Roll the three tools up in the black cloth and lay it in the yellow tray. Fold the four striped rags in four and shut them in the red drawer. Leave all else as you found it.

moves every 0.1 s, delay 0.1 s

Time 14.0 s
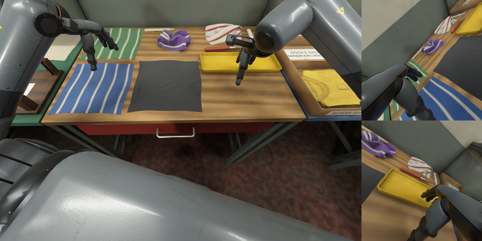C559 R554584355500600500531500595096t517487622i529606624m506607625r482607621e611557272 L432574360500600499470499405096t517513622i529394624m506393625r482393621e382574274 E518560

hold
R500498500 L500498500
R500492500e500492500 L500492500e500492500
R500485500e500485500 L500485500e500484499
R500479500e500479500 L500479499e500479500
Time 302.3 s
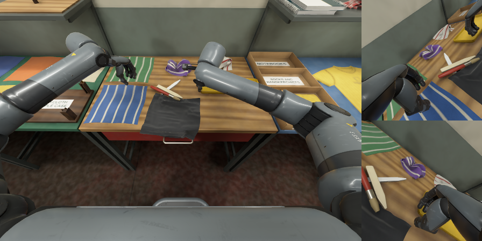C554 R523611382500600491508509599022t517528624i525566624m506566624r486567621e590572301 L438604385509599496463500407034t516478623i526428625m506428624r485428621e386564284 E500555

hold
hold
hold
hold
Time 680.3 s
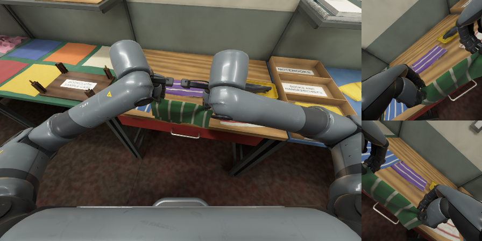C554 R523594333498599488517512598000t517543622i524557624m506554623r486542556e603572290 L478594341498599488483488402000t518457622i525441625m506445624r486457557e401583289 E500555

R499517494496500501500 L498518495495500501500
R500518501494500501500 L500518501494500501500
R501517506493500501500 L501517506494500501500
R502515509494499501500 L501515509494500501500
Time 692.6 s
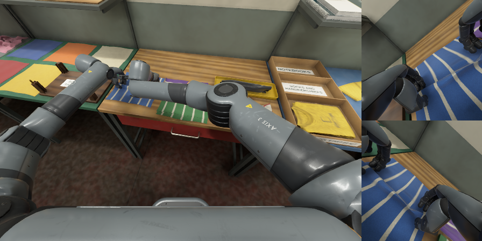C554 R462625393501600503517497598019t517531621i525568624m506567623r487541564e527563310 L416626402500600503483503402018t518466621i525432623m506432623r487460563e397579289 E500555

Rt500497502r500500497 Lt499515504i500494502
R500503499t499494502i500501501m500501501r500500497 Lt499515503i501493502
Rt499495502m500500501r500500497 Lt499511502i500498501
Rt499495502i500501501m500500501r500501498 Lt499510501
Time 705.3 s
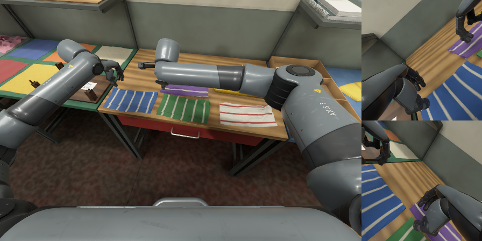C554 R481606382496600497483502599035t517521623i526572625m506573625r487540567e567554314 L423607384501600505476505403029t516476624i526430625m506430625r487460566e385574276 E500555

R542497486501484498500t500497500i500503500m500503500e548491483 L521500461514506495500
R541499487500484499500e545492480 L522504461515506494500
R541500487500485500500t500498500i500503500m500502500e540493479 L523508461515506494500
R540500488500485500500t500498500m500502500e538492476 L525512460515506494500
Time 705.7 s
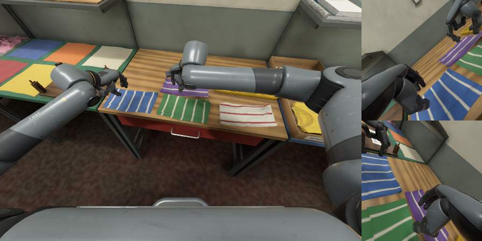C554 R499605375500600500460500592041t516518623i526576625m506576625r487540567e588551307 L433606368509596526469528409030t516476624i526430625m506430625r487460566e378577255 E500555

R539500488499484500500t500498500i500502500m500502500e534490475 L525515461515506494500
R538500489499484500500t500498500i500502500m500502500e530488476 L525518461515506493500e524535445
R539500489499485500500t500498500i500502500m500502500e527487475 L526521463515505493500e530536446
R539501488499485500500t500498500i500502500m500502500e524487475 L526522466514505493500e534530450
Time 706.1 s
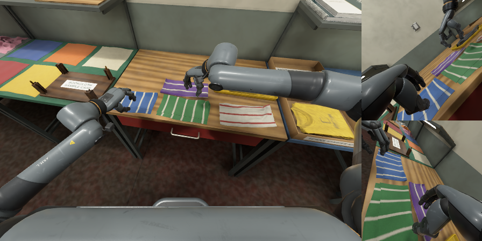C554 R516605370500600501439500580046t516516623i526578625m506578625r487540567e603547297 L445612352521586546464551422030t516476624i526430625m506430625r487460566e384591232 E500555

R540500489500485500500t500498500i500502500m500502500 L528523469514505493500e537522455
R541501489500485500500t501497500i500502500m500502500 L529525472514505492500
R541502488499485500500i500502500m500502500 L531527475514505492500
R540504489499485500500t500498500i500502500m500502500 L530528477513505492500
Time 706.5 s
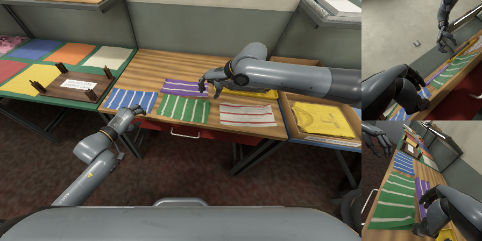C554 R534605364500600501423499564051t517513623i527581625m506581625r487540567e613541285 L457620338534571562466570438030t516476624i526430625m506430625r487460566e399601212 E500555

R538504490499485500500t500498500i500502500m500502500 L528529479512505493500
R536505490499486500500t500498500i500502500m500502500 L527529481511504493500
R534506490499487500500t500498500 L527526485510503493500
R533507491499488500500t500498500i500502500m500502500 L527523489509503494500
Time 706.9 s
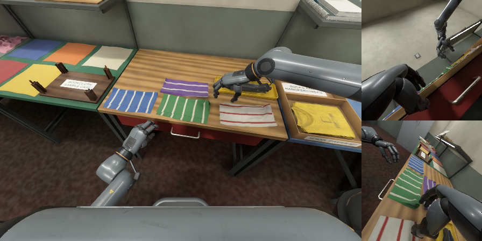C554 R550607359500600501411499545056t517511623i527583625m506583625r487540567e618539276 L470632329545554571471584454030t516476624i526430625m506430625r487460566e411605205 E500555

R532507492499488499500 L526520494507503495500
R530508493499489499500 L525517497505502496500
R527508493500490500500t500499500 L524514500504502497500
R525509494500492500500 L522513503503501498500
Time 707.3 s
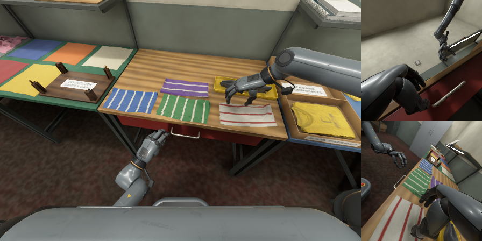C554 R564610355500600500404500528059t517509623i527585625m506585625r487540567e620540272 L482640326551541575477591466030t516476624i526430625m506430625r487460566e419610208 E500555

R520508495499494500500 L518509505502501499500
R514506497499495500500 L513506506501501499500
R507504498 L507503503
R502501500e499497502 L502500501
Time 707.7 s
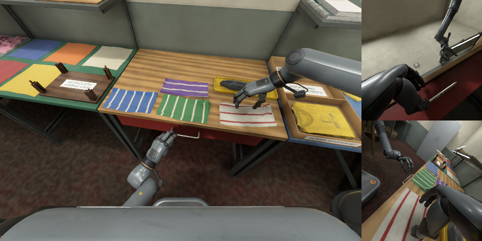C554 R573613353499600500402499518060t517509623i527585625m506585625r487540567e621541270 L490645327553537576478593469030t516476624i526430625m506430625r487460566e424614213 E500555

hold
hold
L501501502
L503503505t500499500
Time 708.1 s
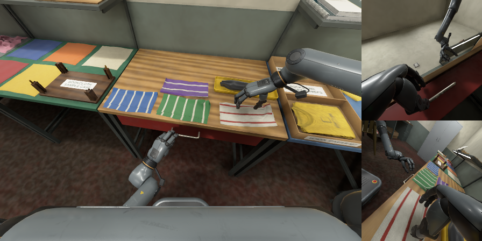C554 R574614353500600500402500517060t517509623i527585625m506585625r487540567e621540271 L491645328553537576479593469030t516476624i526430625m506430625r487460566e424614214 E500555

L506504508
L507504510i500501500
L507505511m500501500
L507505510m500501500
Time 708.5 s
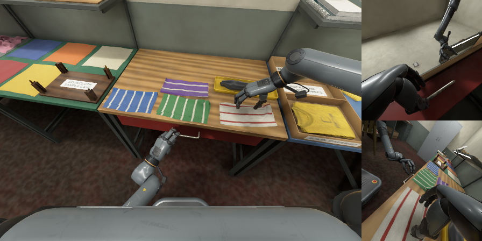C554 R574614353500600500402500517060t517509623i527585625m506585625r487540567e621540271 L493646331553537576479593469029t516476624i526431625m506430625r487460566e426616217 E500555

L507505510t500499500m500501500
L507505510
L506503509
L504503506
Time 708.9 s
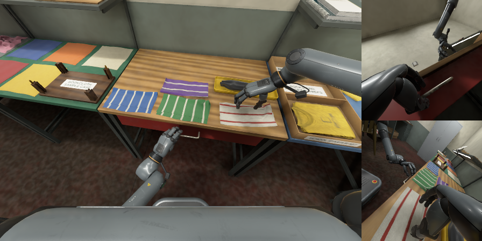C554 R574614353500600500402500517060t517509623i527585625m506585625r487540567e621540271 L496649336553537576479593469027t517475624i525431625m506431625r487460566e429618223 E500555

hold
hold
L500500500
hold
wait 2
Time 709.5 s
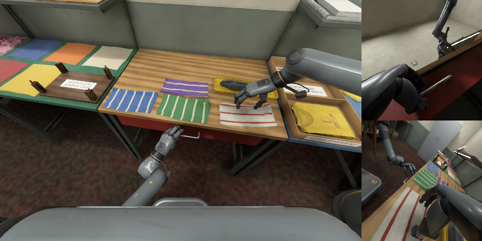C554 R574614353500600500402500517060t517509623i527585625m506585625r487540567e621540271 L497649337553537576479593469027t517475624i525431625m506431625r487460566e430618224 E500555

Lt500499500i500501500
Lt501492498i500504499m500504499r500500499
Lt500498500i500502500m500502500r500500501
Lt500495499i500503499m500503499r500499500
Lt501487497i499507499m500506498r500499498
Lt502480493i499510497m500509496r500500497
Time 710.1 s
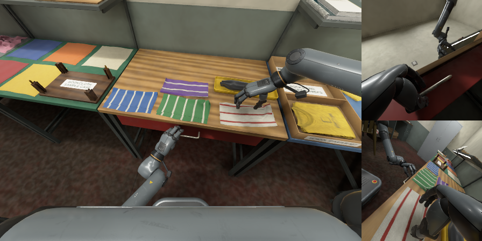C554 R574614353500600500402500517060t517509623i527585625m506585625r487540567e621540271 L497649337553537576479593469020t517471623i525434624m506434624r487460567e430618224 E500555

Lt502482494r500500497
Lt502481493i500506498m500505498r500500497
Lt502485494i500502499m500502500r500500497
Lt502486495i500502500m500502501r500500497
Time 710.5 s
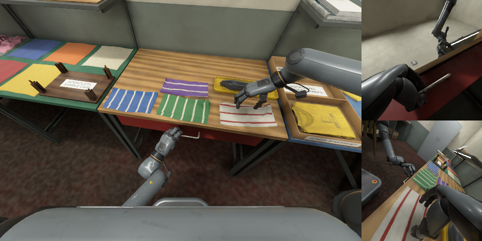C555 R574614353500600499402500517060t517509623i527585625m506585625r487540567e621540270 L497650337553538576478593469003t517463621i524444621m506443620r487459563e430618223 E500555

Lt503480492i500505499m500504499r500500497
Lt503478491
Lt503475489i500505498m500504498r500499498
Lt504472488i499508497m500505498r500499498
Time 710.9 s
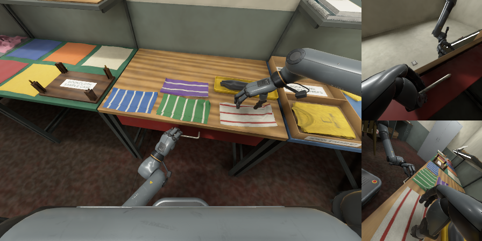C555 R574614353500600500402500517060t517509623i527585625m506585625r487540567e621540271 L497650337553538576479593469001t517464622i524446622m506447620r487459559e430618223 E500555

Lm500504499
Lr500499499
Lt504474488
Lr500499499
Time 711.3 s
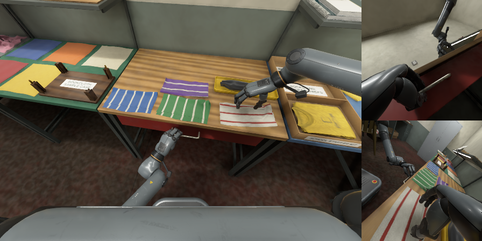C555 R574614353500600499402500517060t517509623i527585625m506585625r487540567e621540270 L497650337553537576479593469000t517463622i524447622m506452618r486458557e430618223 E500555

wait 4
L500496497
L499497495
L499498492
L498499488
L498499485i499508497
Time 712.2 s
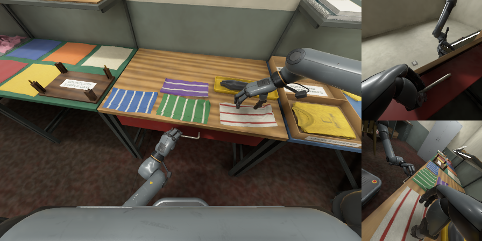C555 R574614353500600499402500517060t517509623i527585625m506585625r487540567e621540270 L497650336553537576479593470000t517463622i524447622m506452618r486457556e430618223 E500555

L497499483
L497498481
L497498479t504476489
R500499498 L496498477
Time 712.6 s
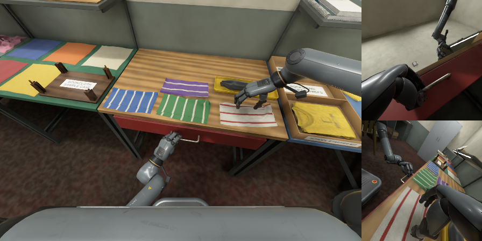C555 R574614353500600499402500517060t517509623i527585625m506585625r487540567e621540270 L496651331553537576479593470000t517461621i524446622m506451618r486457556e429617218 E500555

L496498475
L496498474
L496498473i499509496
L496498473
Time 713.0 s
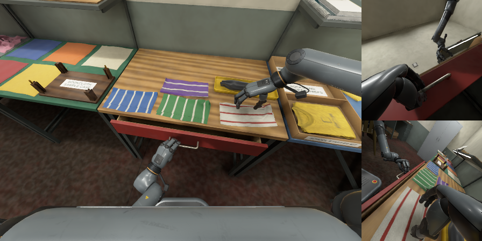C555 R574614353500600499402500517060t517509623i527585625m506585625r487540567e621540270 L494651322553537576479593469000t517461621i524446622m506451618r486457556e427614211 E500555

L496499474
L497499474
L497499476
L498499480
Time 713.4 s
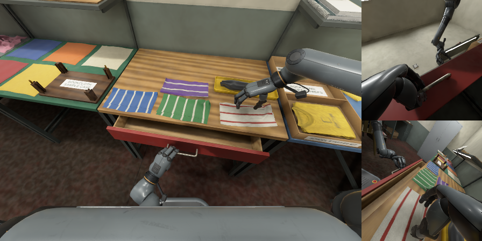C555 R574614353500600499402500517060t517509623i527585625m506585625r487540567e621540270 L493651312553537576479593470000t517461621i524447622m506451618r486457556e426611204 E500555

L499498485
L500499490
L500499494
hold
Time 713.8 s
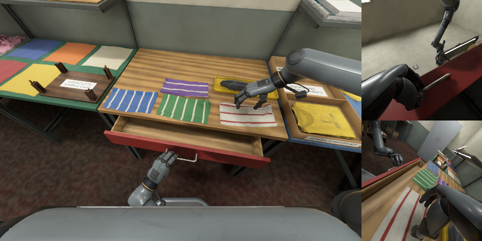C555 R574614353500600499402500517060t517509623i527585625m506585625r487540567e621540270 L492651308553537576479593470000t517461621i524447622m506451618r486457556e425609201 E500555

hold
L500499492
L499499488
L498499482
L498499478
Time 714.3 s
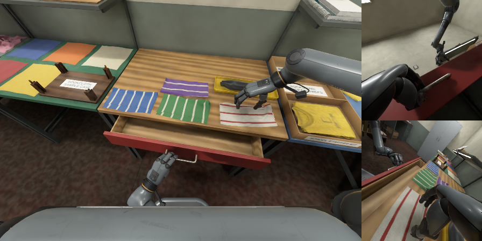C555 R574614353500600499402500517060t517509623i527585625m506585625r487540567e621540270 L492651306553537576479593470000t517461621i524447622m506451618r486457556e424608200 E500555

L497499476
L497499475
L498499476
L498499477
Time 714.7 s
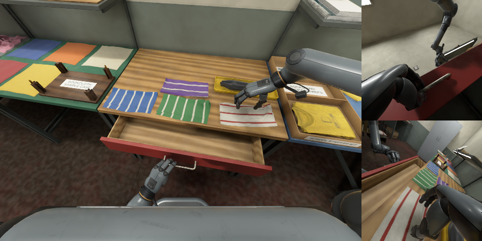C555 R574614353500600499402500517060t517509623i527585625m506585625r487540567e621540270 L490651298553537576479593470000t517461621i524447622m506451618r486457556e423604195 E500555

L498499479
L498499480
L499499481
L499499481
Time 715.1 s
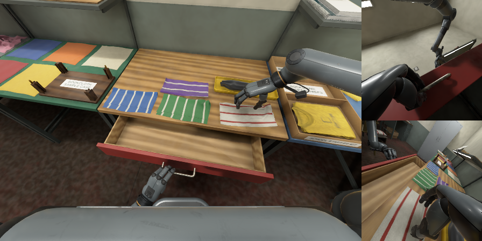C555 R574614353500600499402500517060t517509623i527585625m506585625r487540567e621540270 L489651291553537576479593470000t517461621i524447622m506451618r486457556e422601191 E500555

L499499482
L499499483
L500499487
L500499489
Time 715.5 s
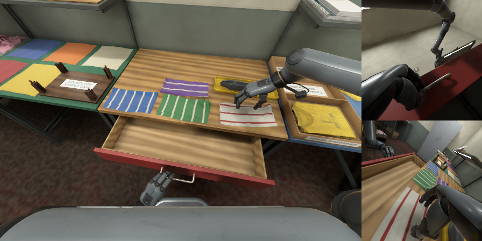C555 R574614353500600500402500517060t517509623i527585625m506585625r487540567e621540270 L488651285553537576479593470000t516461621i524447622m506451618r486457556e421598188 E500555

hold
Li499510495
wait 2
Lt504481493i499507497m500498501
Lt503485495i500505498m500497502
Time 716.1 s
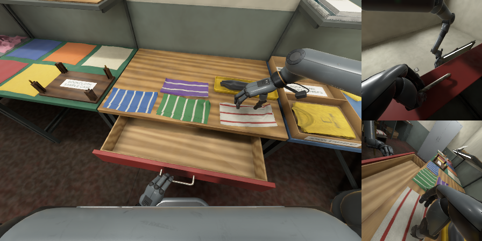C555 R574614353500600500402500517060t517509623i527585625m506585625r487540567e621540270 L488650284553537576479593470000t517461621i524447622m506451618r486457556e421597188 E500555

Lt502492498i500503499m500499501
L501500496t500499499i500501500m500502499
Lt500499499i500499500m500501499
Lt500499499i500498500m500499499
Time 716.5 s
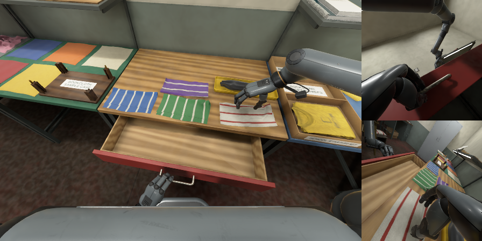C554 R574614353500600500402500517060t517509623i527585625m506585625r487540567e621540271 L488650284553536576479593470000t516465623i524447623m506451619r486457556e421597188 E500555

L500502497t501499499i500498500m500497500
Li500498500
hold
hold
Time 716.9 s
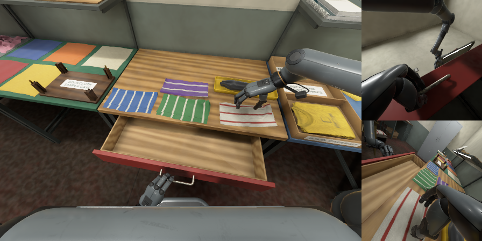C554 R574614353500600500402500517060t517509623i527585625m506585625r487540567e621540271 L488650283553537576479593470003t516466622i524443623m506448619r486457556e421597188 E500555

Lt501503500i500495500m500494502r500501503
L499501500t501506501i501492501m500491504r500502506
Lt500506501i501491501m500490504r500503507
Lt500504501i500496501m500493503r500501506
Lt500504501i500497501m500493502r500500504
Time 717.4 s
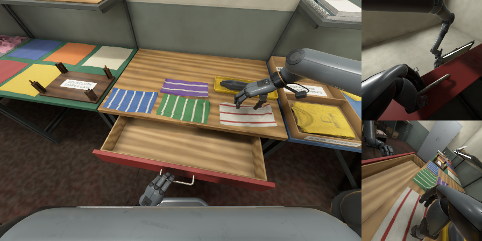C554 R574614353500600500402500517060t517509623i527585625m506585625r487540567e621540271 L488650283553537576479593469018t517471623i525434624m506438623r487460563e421597188 E500555

Li500498501m500495501r500500503
hold
L500500501t500501500r500500501
Lt500504500i500497500m500496500
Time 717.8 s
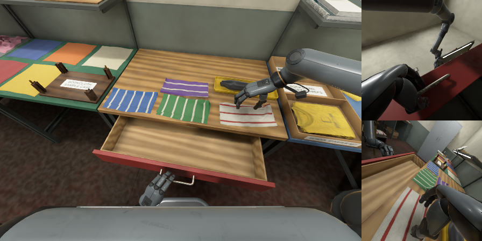C554 R574614353500600500402500517060t517509623i527585625m506585625r487540567e621540271 L488651283553537576479593469025t517474623i525432625m506433624r487460566e421597188 E500555

hold
hold
hold
hold
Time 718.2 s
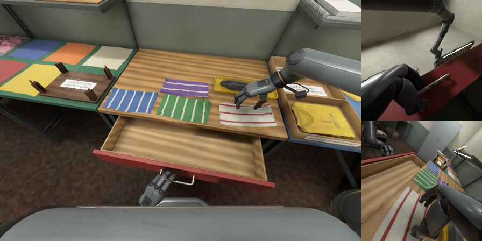C554 R574614353500600500402500517060t517509623i527585625m506585625r487540567e621540271 L488651284553537576479593469032t517477623i526429625m506429624r487460567e421597188 E500555

hold
L499500497
L498499493t500501500i500499500m500499500
L496497489
L493495487t500502500i500497500m500498500
L488491490t500503500m500498500
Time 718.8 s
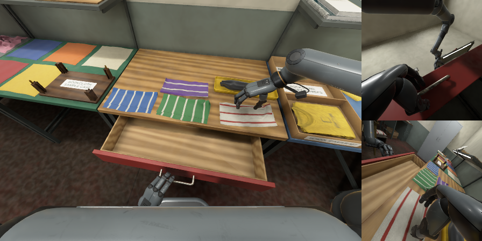C554 R574614353500600500402500517060t517509623i527585625m506585625r487540567e621540271 L487650281553537576479593469033t517478623i526429625m506428624r487460567e420595186 E500555

L485484495500501501500i500498500m500498500
L482477502499503501500t500504500i500497500m500497500
L481471507497506502500t500502500
L479466510496508503500t500505500i500495500m500496500
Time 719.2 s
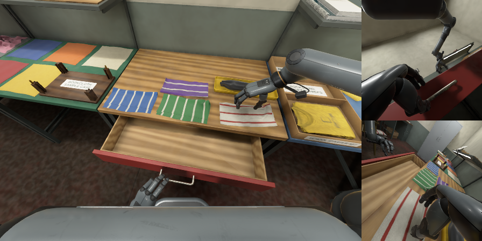C554 R574614353500600500402500517060t517509623i527585625m506585625r487540567e621540271 L480643279555539574477592469039t517481623i526426625m506425624r487460567e414588183 E500555

L477465512496509503500t500502500i500498500m500498500
L474467516495510504500t500505500i500496500m500496500
L472471521494511506500t500502500i500498500m500498500
L473475527494512507500t500504500i500496500m500496500
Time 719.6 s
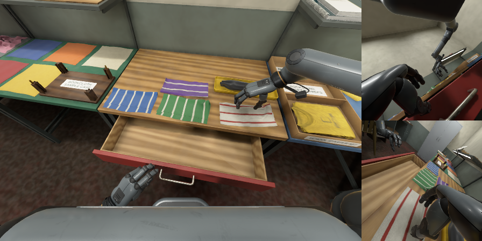C554 R574614353500600500402500517060t517509623i527585625m506585625r487540567e621540271 L470629284562547563467588466047t517485623i526422625m506421625r487460567e398576187 E500555

L476478531494512508500t500502500i500498500m500498500
L478481534493511509500t500503500i500497500m500497500
L479483536493510510500
L480485537494509511500t500502500i500498500m500498500
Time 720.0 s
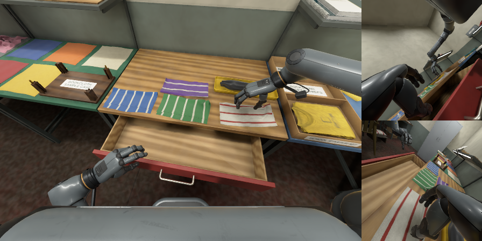C554 R574614353500600500402500517060t517509623i527585625m506585625r487540567e621540271 L460620296565561545450579465054t517488623i527418625m506418625r487460567e381565203 E500555

L482487538494509511500t500502500i500498500m500498500
L484489538495510511500
L486491538495510511500
L487493536496509511500e496480547
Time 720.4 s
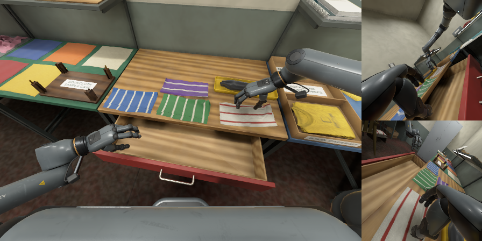C554 R574614353500600500402500517060t517509623i527585625m506585625r487540567e621540271 L451614312560575529433566467059t517491623i527416625m506416625r487460567e372552226 E500555

L488495534497509510500e498497536
L489496533497509510500e500511532
R499500500 L490497534497510511500e502516535
R500500501500499500500 L492498536497510512500
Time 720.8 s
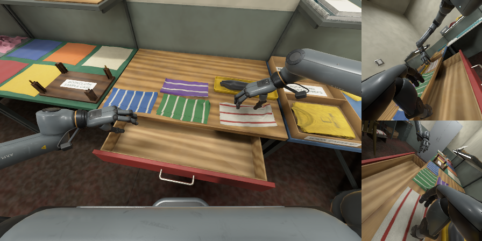C554 R574614353500600500402500517060t517509623i527585625m506585625r487540567e621540271 L446613327550585516419553474059t517491623i527415625m506415625r487460567e370549244 E500555

R501501500 L494499537497510512500
R502502499500499500500 L495499537498510512500
L496498537499511513500
R501502500500499500500 L496498537499511513500
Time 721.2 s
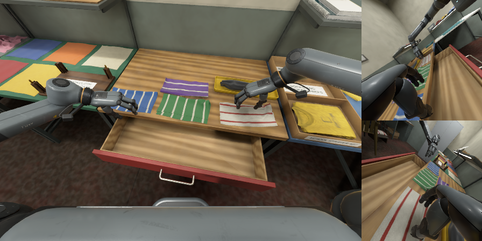C554 R574614353500600500401500516060t517509623i527585625m506585625r487540567e621540271 L442613343536593505408537486059t517491623i527415625m506415625r487460567e374556261 E500555

R501503500500498500500 L496499537499510512500
R502504500500498500500 L497501538500510512500
R502504500500498500500 L497502538501511513500
R501505499500497500500 L498503536501510512500
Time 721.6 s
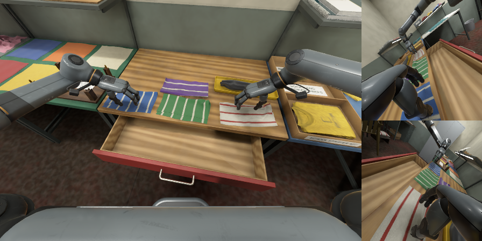C554 R575615353500600500401500514060t517509623i527585625m506585625r487540567e621541271 L439613359519598499402519502059t517491623i527415625m506415625r487460567e383559282 E500555

R502507499500497500500 L499505533502508510500
R503510500500497501500 L500511526502506507500
R502512500500497501500 L500517517501504504500
R500510499500498501500 L500518510501502502500
